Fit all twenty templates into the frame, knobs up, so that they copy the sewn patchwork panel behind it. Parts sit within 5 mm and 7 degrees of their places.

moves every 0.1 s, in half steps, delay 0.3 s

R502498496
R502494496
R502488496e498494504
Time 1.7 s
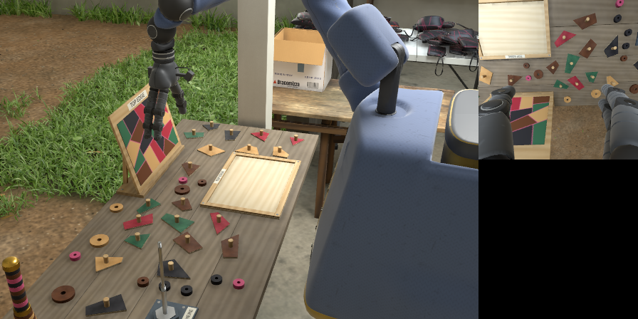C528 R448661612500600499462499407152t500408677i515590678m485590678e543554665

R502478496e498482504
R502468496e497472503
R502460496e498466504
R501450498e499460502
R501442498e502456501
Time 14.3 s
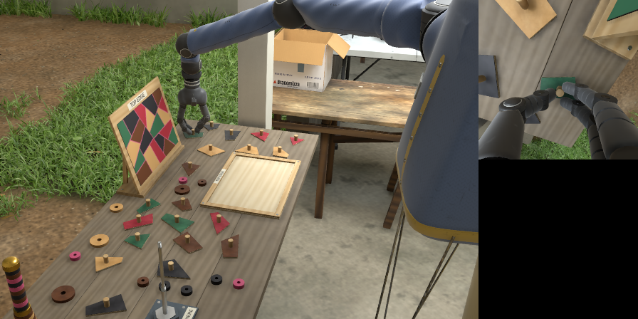C528 R457731744500600500400500493007t500485676i515516678m485514678e542599687

hold
hold
hold
R503484497
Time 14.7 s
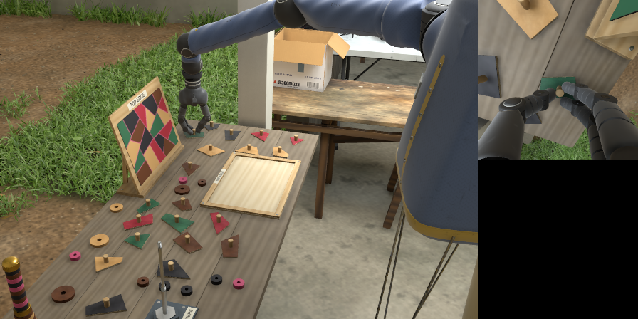C528 R457731744500600500400500493007t500485676i515516678m485514678e543598687

R503472497
R506456496
R510450491500496500500
R524448478500484500500
R537454457500468500500e552474537
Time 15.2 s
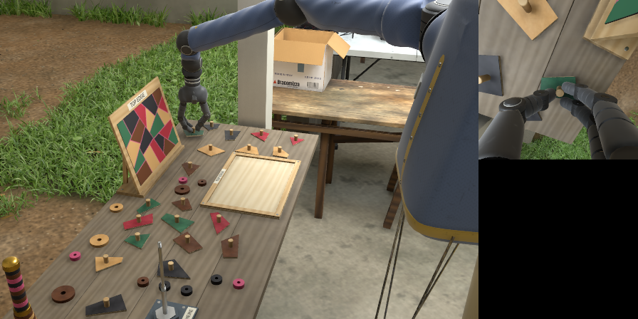C528 R457728744500600500400499493007t500485676i515516678m485514678e544597688

R549470429498448499500e569488542
R553484403498432499500
R549494382499422497500
R544494373499416497500
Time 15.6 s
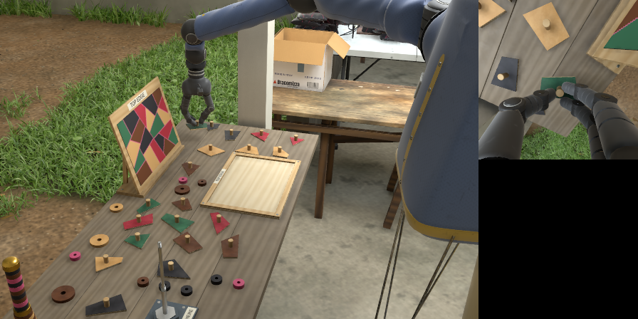C528 R462718738499600500403499477007t500485676i515516678m485514678e554588695

R538500366499414497500
R535500367498414499500
R530498365498414499500
R529500367499414497500e491478496
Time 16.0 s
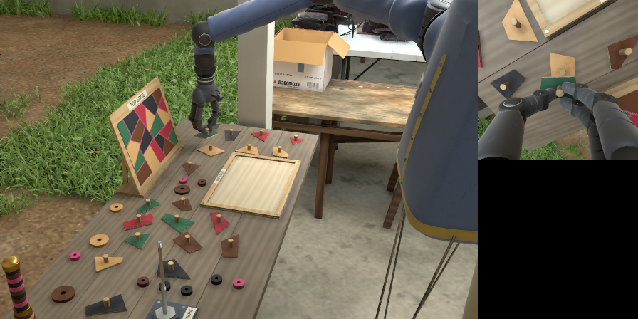C528 R471717714500600500431500428007t500485677i515516678m485514678e569584703

R524500365499414497500e478478491
R522498364497414497500e472484489
R522498364497414497500e470498488
R520500363498414499500e470512488
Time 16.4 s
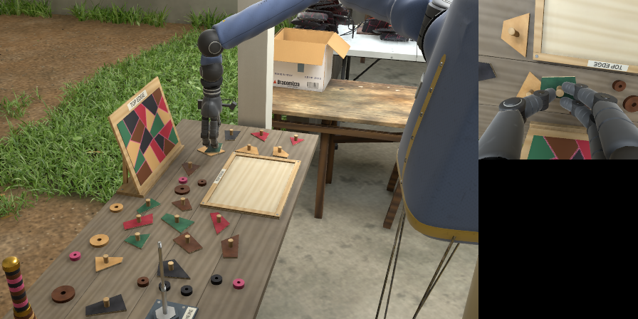C528 R477717687500600501485500401007t500485676i515516678m485514678e572580704

R517500364498414499500e460516481
R516498366498416499500e450504475
R515498365499416497500e438494468
R513496369499418497500e433488464
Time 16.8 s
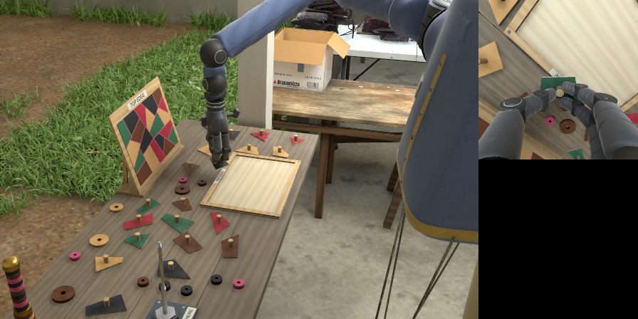C528 R481717659500600500546500411007t500485676i515516678m485514678e567578702

R512500382500426500500e437492463
R511504401500438500500
R508518434498458499500
R505526463498476499500
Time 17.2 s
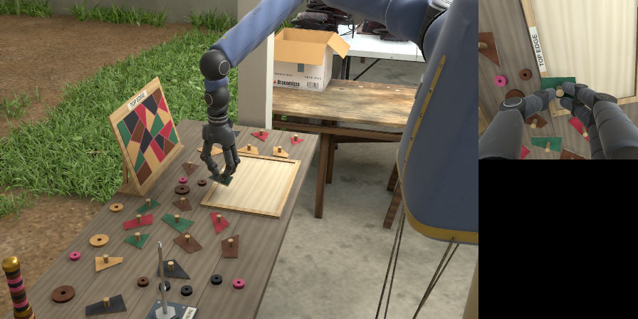C528 R484717632501600500589499453007t500485676i515516678m485514678e554577695

R504530484
R504524495
R501510498
hold
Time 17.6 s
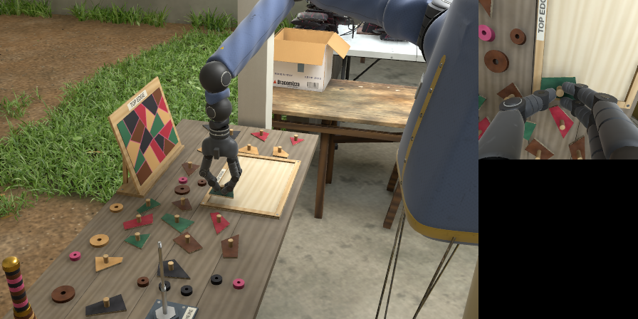C528 R485722619501600500598499480007t500485676i515516678m485514678e545578689

R502496496
hold
hold
hold
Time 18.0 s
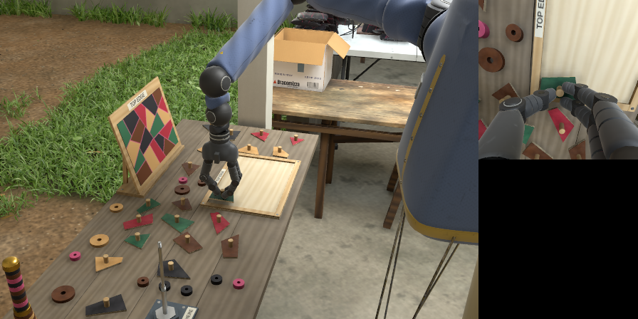C528 R485724619501600500598499479007t500485676i515516678m485514678e544580688

R500498500
R498500499
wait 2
R503496499
hold
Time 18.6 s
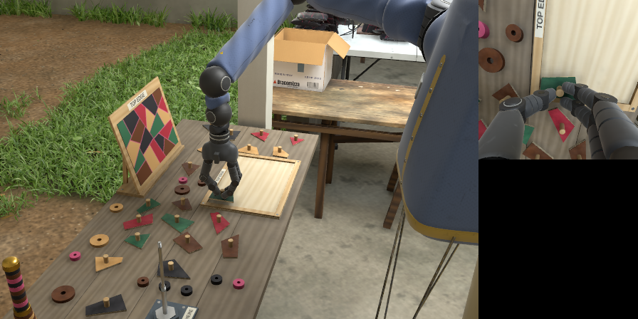C528 R485725619501600500598499479007t500485676i515516678m485514678e544580688

R501498498500498500500
R500504500500496500500e505514504
R500508500500494500500
R503512499e508532508
R500508496e507528505
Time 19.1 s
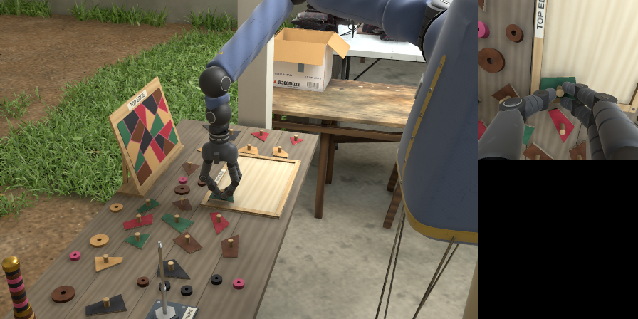C528 R485725619501600500598499480007t500485676i515516678m485514678e544580688

R500506496e502518501
R495500496
R495498496
R498498495
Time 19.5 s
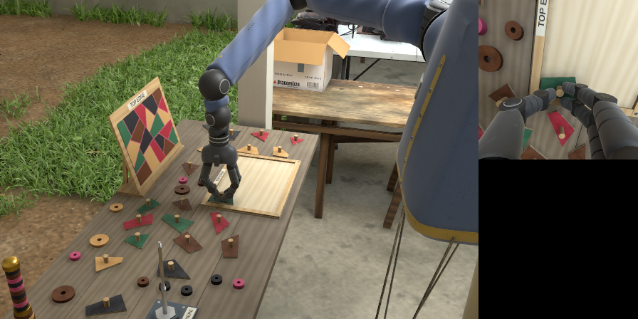C528 R485727620501600500598499482007t500485676i515516678m485514678e544585689

R500498496
R501500498t500501500i500499500
Rt500499500i500500501
Rt500498500i500502500m500502500
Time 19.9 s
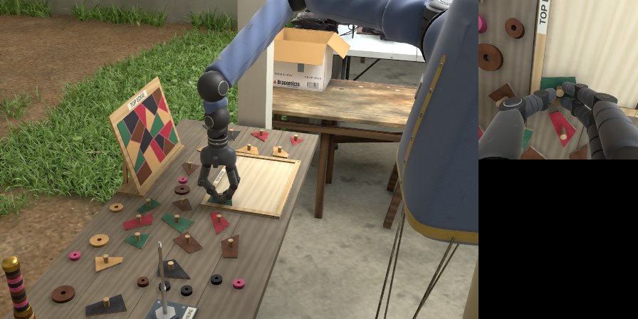C528 R484728619501600500598499482007t500485676i515516678m485514678e544585688

R502498496t500497500i500503500m500503500
Rt500496500i500504499m500505500
Rt500496500i500504500
Rt500496500i500501500
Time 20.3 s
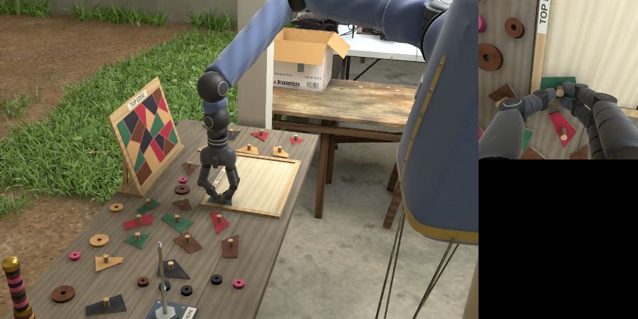C528 R484728619501600500598499482008t500484677i515516679m485514678e544586688

hold
Rm500501500
R501498498
hold
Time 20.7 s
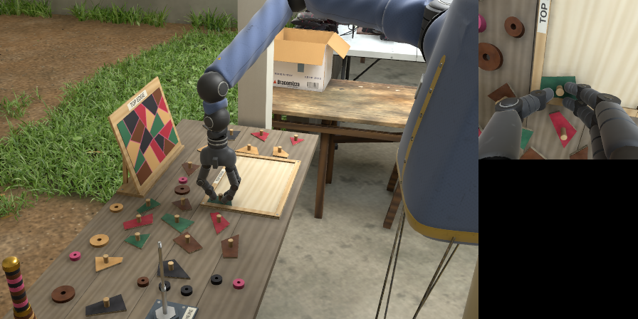C528 R484729619501600500598499482017t500480677i515520678m485519678e543586688

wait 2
R503486499
R503474499
R503460499
R503454503
R504454521500498500500
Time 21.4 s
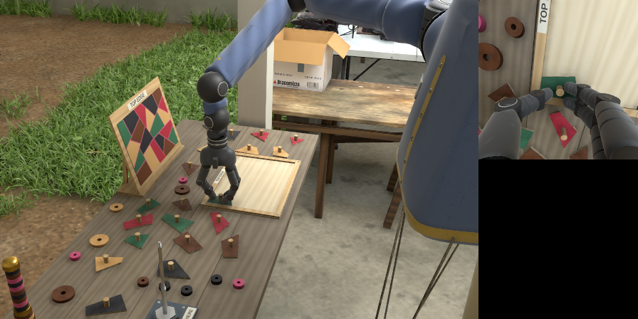C528 R484728619501600500598499482019t500478677i515520678m485520678e544586688

R507462546500496500500
R508476579500494500500e555486534
R510490606500492500500e566492538
R513496625500490500500e573496539
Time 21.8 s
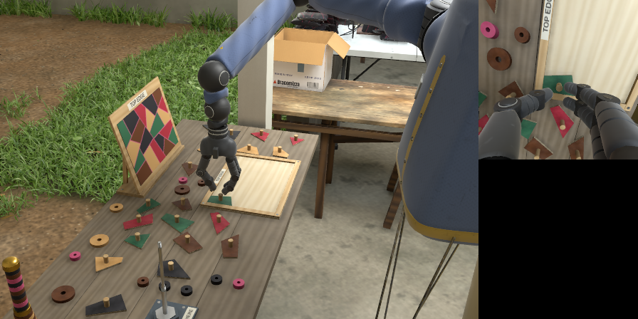C528 R484720621501600500598499483019t500478677i515520678m485520678e547581691

R514496629500488500500e573498537
R515496632500488500500e572498534
R515496632502488501500e573514532
R515496632502488501500e572526530
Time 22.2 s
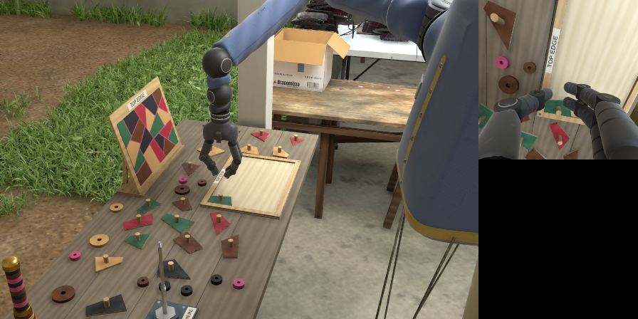C528 R486717642501600500599499488019t500478677i515520678m485520678e561579699

R515498632502488501500
R512496633502488501500
R514496634503488499500
R515496632503490499500e527500509
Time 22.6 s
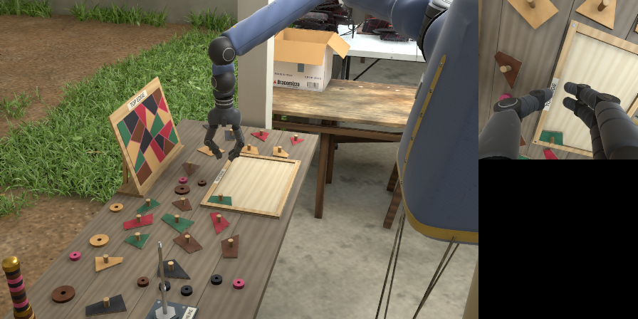C528 R488717670501600499600499497019t500478677i515520678m485520678e577581706

R515494632502490501500e523496507
R513494631502488501500
R513496626502488501500
R510496606502490501500
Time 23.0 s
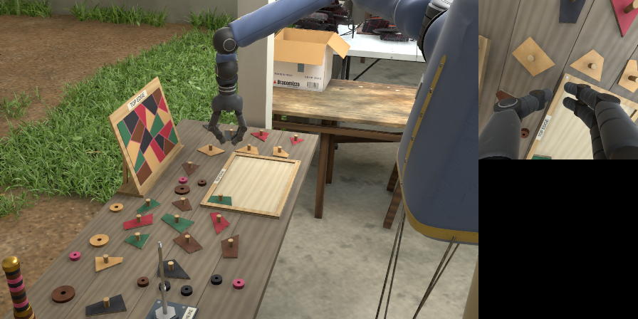C528 R491717699501600499600499506019t500478677i515520678m485520678e586582709

R509494582504494502500
R505494550504496502500
R503494523
R500494504
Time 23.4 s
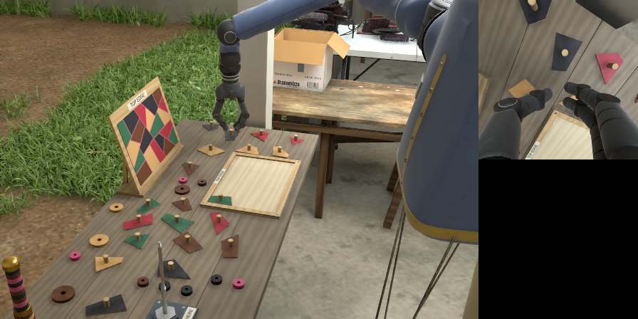C528 R494717725501600499599499514019t500478677i515520678m485520678e589582710

hold
hold
hold
hold
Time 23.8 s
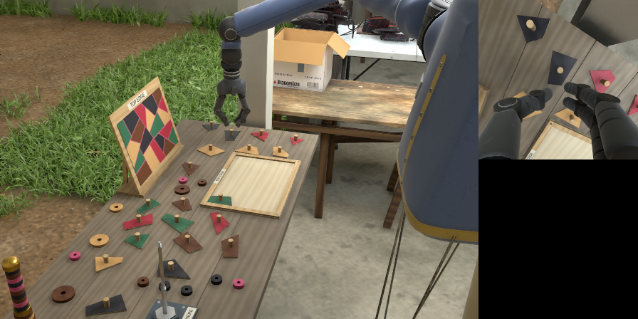C528 R494717733501600500599499516019t500478677i515520678m485520678e589582710

hold
R502496496
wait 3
R501506507
R501518520
R499532528
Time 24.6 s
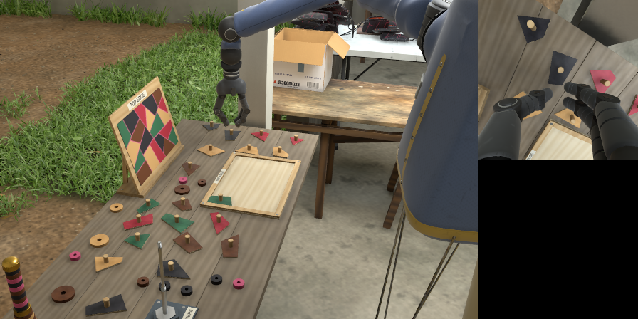C528 R494717733501600500599499516019t500478677i515520678m485520678e589582710

R499542530e469536491
R499542523
R501536513t500504500i500496500m500497500
R503520503t500505500i500495500m500496500
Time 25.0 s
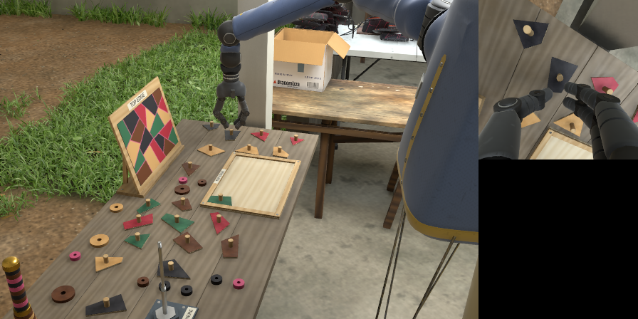C528 R494722737501600500599499516019t500478677i515520678m485520678e586584709

R504510500t500505500i500495500m500496500
R503502497t500504500m500496500
Rt500502499i500498499m500499500
hold
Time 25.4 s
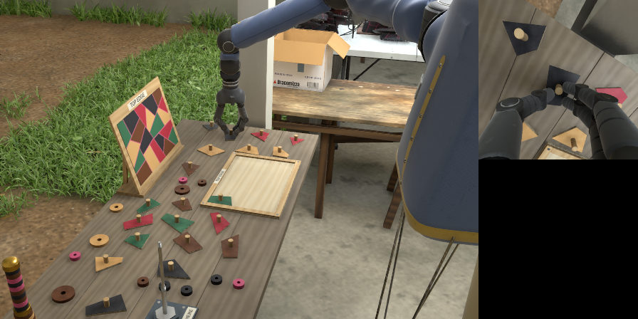C528 R493730740501600500599499516012t500482677i515516678m485517678e583589708

Rt500502499i500497499m500499500
hold
hold
hold
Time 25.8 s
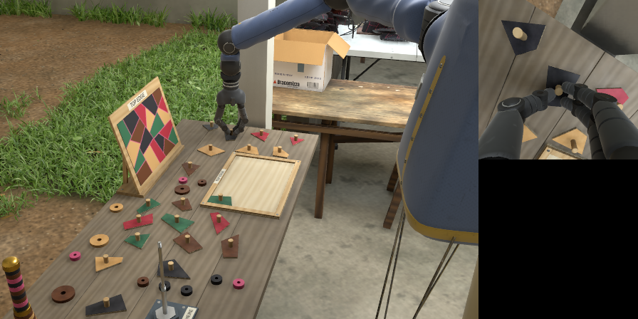C528 R494730740501600500599499516009t500484676i515515678m485515678e583589708

hold
hold
R503494499
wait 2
R502496496
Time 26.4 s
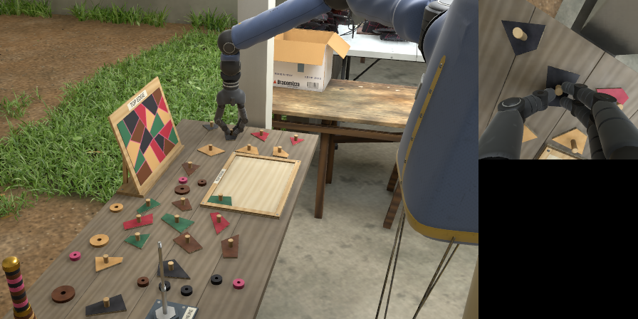C528 R494730740501600500599499516008t500484676i515515678m485514678e583589708

R502494496
R502486496
R502474496
R502458496
R502448490500506500500
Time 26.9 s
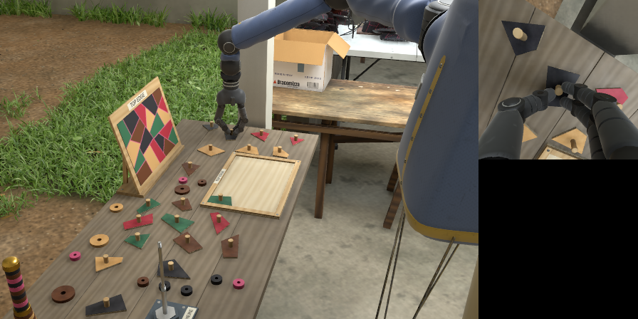C528 R494730740501600500599499516008t500484676i515515678m485514678e583589708

R501446472500522500500
R498456452500540500500
R496472431498558499500
R496486416498572499500
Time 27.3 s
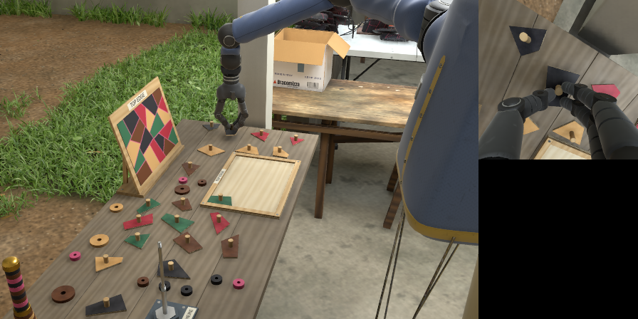C528 R494723740500600500599500514008t500484676i515515678m485514678e586586709

R494494409498578499500
R496498410498578499500
R495498412498578499500
R496498410498578499500
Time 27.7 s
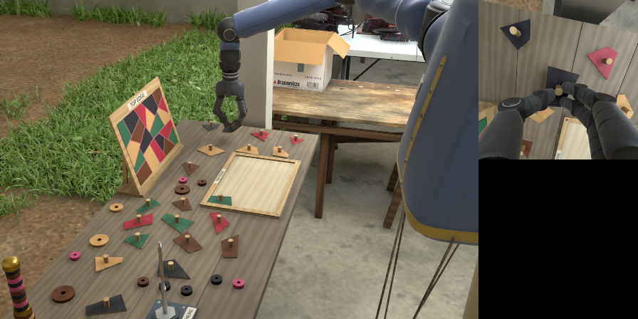C528 R493717727500600500597500475008t500484676i515515678m485514678e590586710

R496496410498580499500
R496496410498580499500e484510496
R495496412500578500500e476508495
R496498410500578500500e474510494
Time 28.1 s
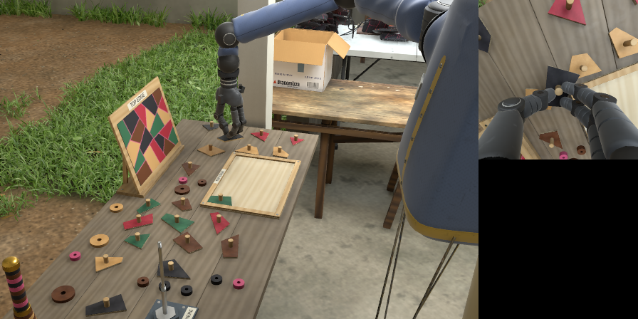C528 R491717709500600500569500427008t500484676i515515678m485514678e591589710

R496500410498578499500e479514493
R495496412498578499500e477514493
R495496412498578499500e473516491
R494496409498580499500e472512490
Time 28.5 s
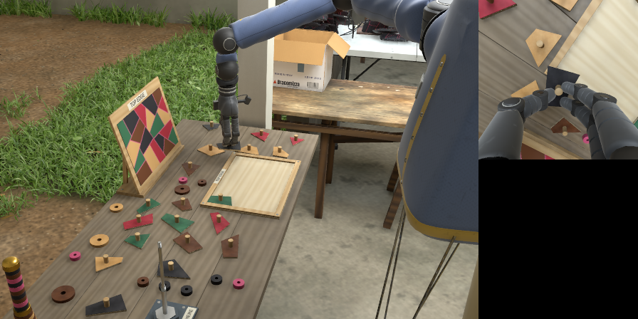C528 R490717690500600500518500402008t500484676i515515678m485514678e588590710

R494498409500580500500
R495496412500578500500
R495496412498578499500
R497498412498578499500
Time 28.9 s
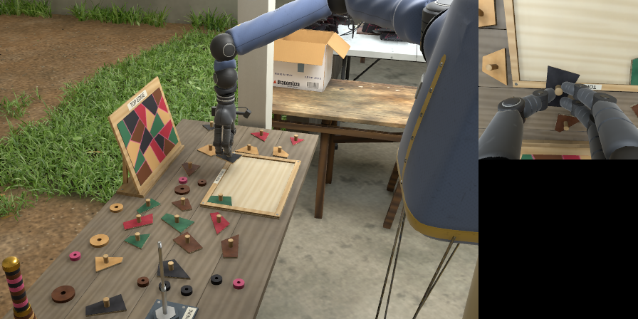C528 R489717672500600499462499407008t500484676i515515678m485514678e583593708

R495498412500578500500e457514482
R497502412500576500500e457512482
R495508424500566500500
R499522450500544500500
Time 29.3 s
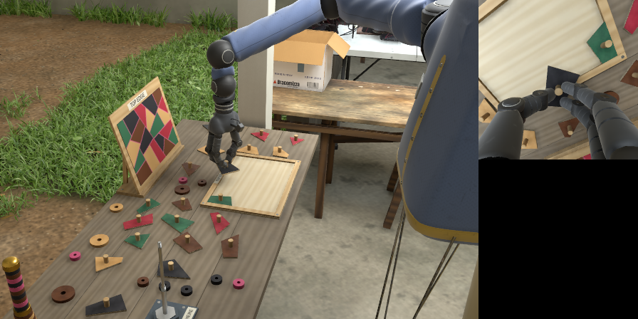C528 R488717654500600499418499442008t500484676i515515678m485514678e575596705

R501528472498524499500
R502526490
R502518496
hold
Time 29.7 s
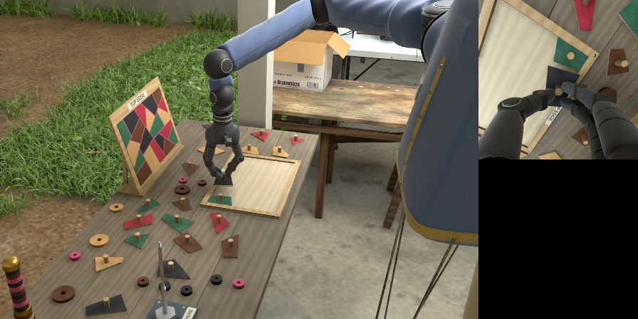C528 R487719639499600500401500484008t500484676i515515678m485514678e567599701

hold
hold
hold
R502500501502502501500
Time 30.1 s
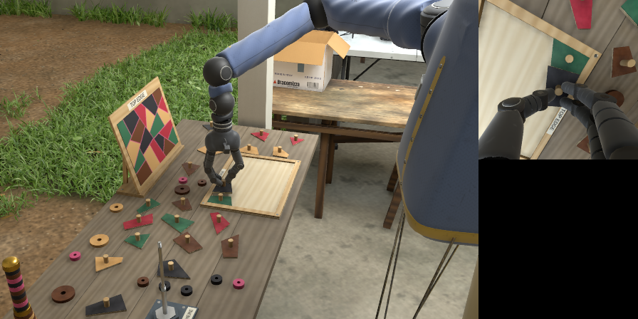C528 R487724638500600499401500488008t500484676i515515678m485514678e566602700

R503504503
R504504502
R503504499
R501506498
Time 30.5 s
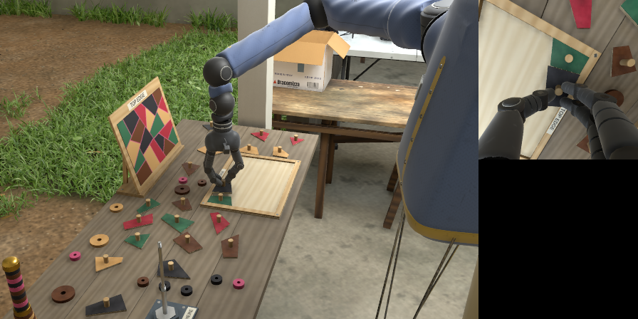C528 R487724638500600500401500489008t500484676i515515678m485514678e566602700

R501510498
R500508496
R499502493
R496498494
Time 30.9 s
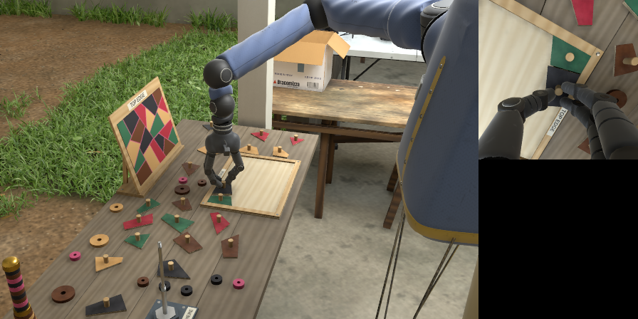C528 R487726639500600500401500489008t500484676i515515678m485514678e566603700

R496498494
hold
R502500496t500501500
R501500498i500499500
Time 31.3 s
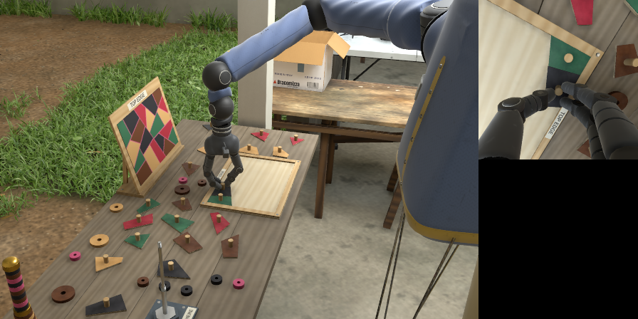C528 R486727638500600500401500489008t500484676i515515678m485514678e565604700

Rt500499500i500501500m500501500
Rt500498500i500503500m500503500
Rt500496500i500504500m500504500
Rt500496500i500505500m500504500
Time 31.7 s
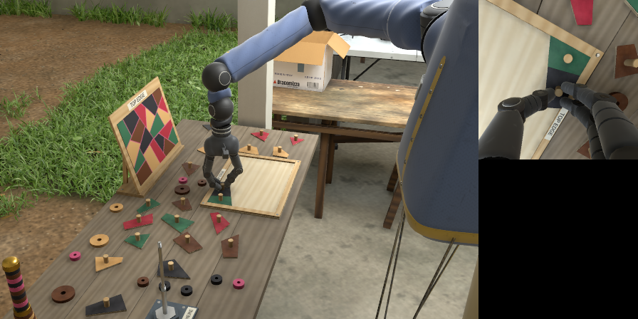C528 R486728638500600500401500489008t500484677i515514678m485514678e564604700

Ri500503500
Ri500502500m500502500
hold
R501498498
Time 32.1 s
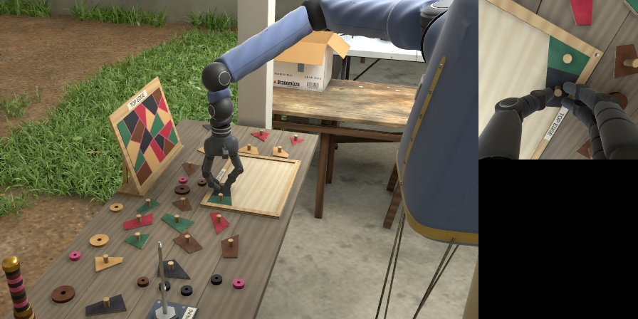C528 R486728638500600500401500489016t500479677i515519678m485518678e564604700

hold
R502498496m500501500
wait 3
R503488499
R503476499
R503464499
R504456502500498500500e507480505
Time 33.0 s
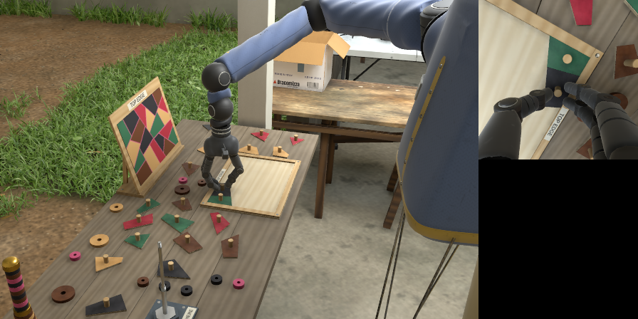C528 R486728638500600500401500489019t500479677i515520678m485520678e564604699

R505454515500492500500e517472511
R509458532500486500500
R516474561500474500500
R520486588500464500500
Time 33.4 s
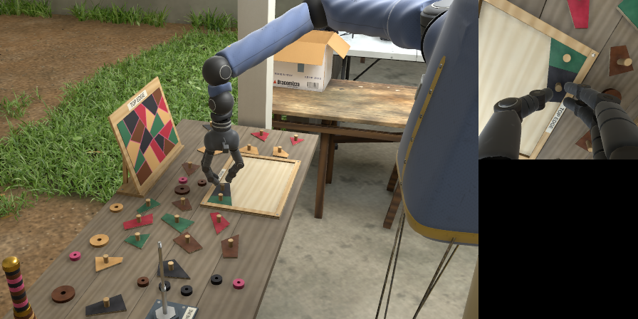C528 R486722638499600500401499488019t500479677i515520678m485520678e566601700

R525494608500456500500
R525496617500450500500e570486525
R526496621500448500500e561482521
R526496621500448500500
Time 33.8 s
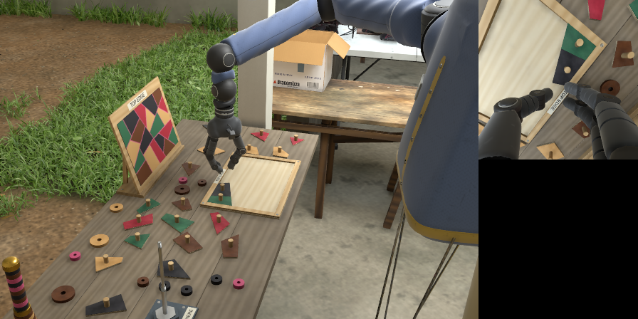C528 R488717651499600500404499471019t500479677i515520678m485520678e575597705

R527498622502448501500
R527494622502448501500
R526498619502450501500
R525498612502452501500e527490507
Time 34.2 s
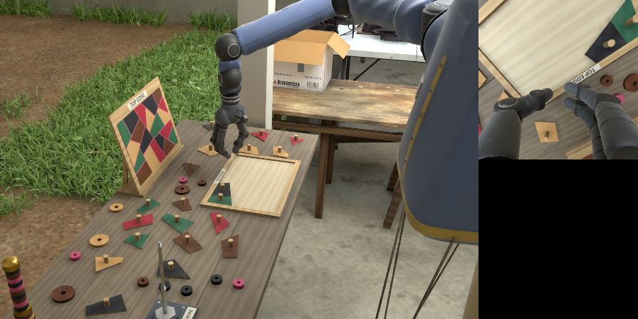C528 R493717676500600499421499439019t500479677i515520678m485520678e589594710

R522496593502460501500
R515494569502470501500
R511496541502482501500
R507496520502490501500
